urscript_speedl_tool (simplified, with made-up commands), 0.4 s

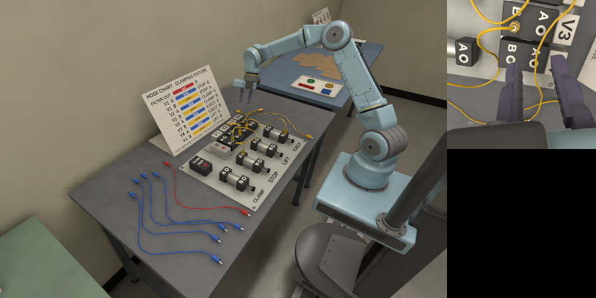R 106 560 1012, -13 94 -31, -96 -5 26, 26. Base. Camera 747, -1 64 76, 100 1 0

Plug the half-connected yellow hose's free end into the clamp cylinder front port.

speedl(in_tool([-0.211, -0.061, -0.015, -0.02, -0.91, 0.63]), a=5)
rq_move(165)
set_base([0.000, 0.000, 0.000])
